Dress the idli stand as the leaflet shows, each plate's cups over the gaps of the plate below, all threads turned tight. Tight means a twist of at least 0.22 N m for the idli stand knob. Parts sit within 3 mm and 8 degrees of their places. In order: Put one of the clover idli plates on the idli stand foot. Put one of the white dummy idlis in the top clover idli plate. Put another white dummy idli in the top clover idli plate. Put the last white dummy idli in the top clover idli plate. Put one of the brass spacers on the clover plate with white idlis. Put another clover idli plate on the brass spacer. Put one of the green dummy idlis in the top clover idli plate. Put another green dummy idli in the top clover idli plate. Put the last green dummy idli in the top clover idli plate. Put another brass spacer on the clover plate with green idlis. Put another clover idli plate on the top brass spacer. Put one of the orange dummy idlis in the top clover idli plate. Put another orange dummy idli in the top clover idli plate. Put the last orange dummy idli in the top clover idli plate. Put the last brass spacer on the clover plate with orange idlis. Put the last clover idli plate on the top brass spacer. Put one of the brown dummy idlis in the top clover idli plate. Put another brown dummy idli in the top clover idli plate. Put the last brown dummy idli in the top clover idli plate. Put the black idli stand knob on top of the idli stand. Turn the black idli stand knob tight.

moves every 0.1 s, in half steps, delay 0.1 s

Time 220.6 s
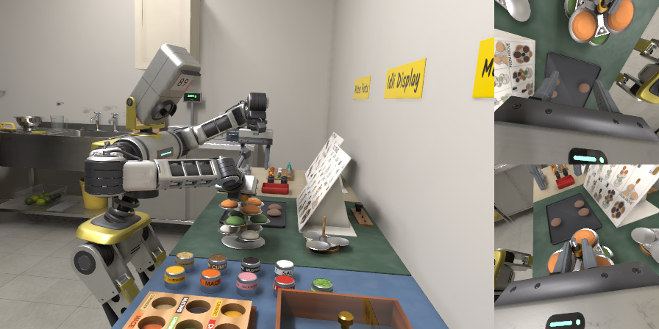C510 R502574531526547584596500471020e427544447 L509559561500600500400500508066e499517632

R501506498500500500500
hold
hold
R500500500500500500520
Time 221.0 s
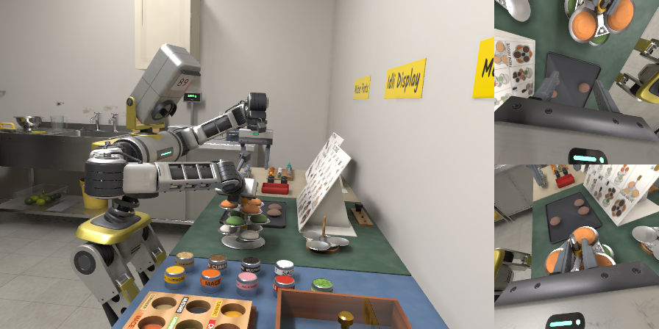C510 R502575531525547585596500471020e427545447 L509559561500600500400500508066e499517632

hold
hold
hold
R499498498 L501502502500498500500
R494486482 L508514519500492500500
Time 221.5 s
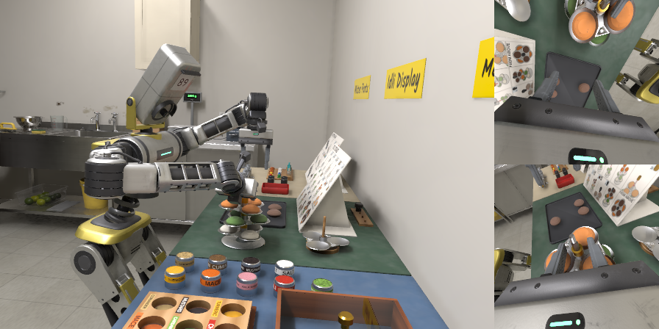C510 R502575531526547585596500471040e427545447 L509559561500600500400500508066e499517632

R493474463 L517528538500484500500
R509468449498502499500e479488494 L529542557500474500500
R532472442498504501500e496486499 L535552571500466500500
R564494455497508503500e532490511 L537558580500464500500
